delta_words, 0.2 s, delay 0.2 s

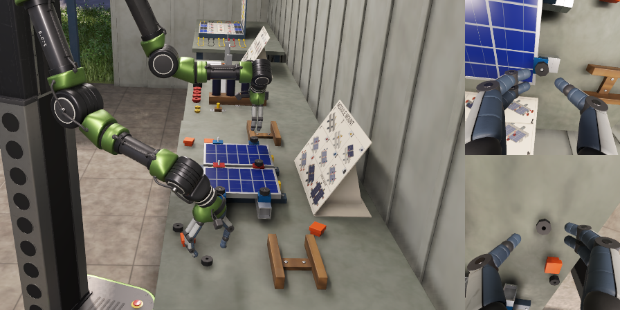R -29 786 1148, 0 100 0, -91 0 -42, 69, tips 0 -44 145, 12 43 146, -12 43 147. L 119 689 1836, 0 100 0, -7 0 100, 38, tips 0 28 145, 12 -27 146, -12 -27 146. Base. Camera 845, 2 41 91, 100 -5 0

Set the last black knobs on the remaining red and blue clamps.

R right 1 down 21 away 1 ccw 3 close 22t500512500i500488500m500488500 L right 0 open 1t500499500i500501500m500500500 B500500500
